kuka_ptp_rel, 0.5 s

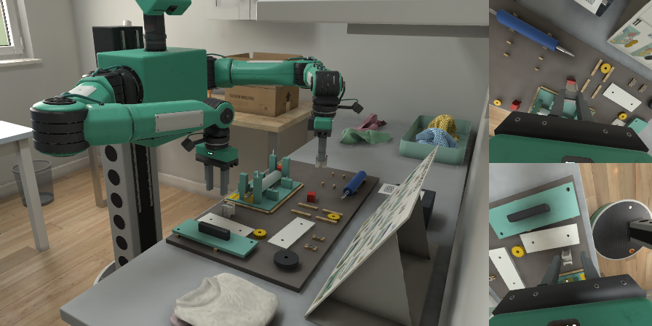R joints 93 54 -96 128 -91 86 -10, 442 -215 106, -1 -1 -100, -99 10 1, 40. L joints 92 19 -87 82 91 -93 80, 645 34 162, 2 0 -100, 29 -96 1, 22. Torso joints 553. Base. Camera 998 -1008 546, -48 80 -36, 86 51 1

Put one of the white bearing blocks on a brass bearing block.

R: PTP_REL {A1 -2.27, A2 -3.35, A3 -1.41, A4 -2.22, A5 -2.79, A6 -1.91, A7 1.43}
L: PTP_REL {A1 2.43, A2 11.16, A3 3.98, A4 24.95, A5 5.47, A6 -3.98, A7 2.14}
L: GRIP(0.3)
SET_torso({t1 -2.9})
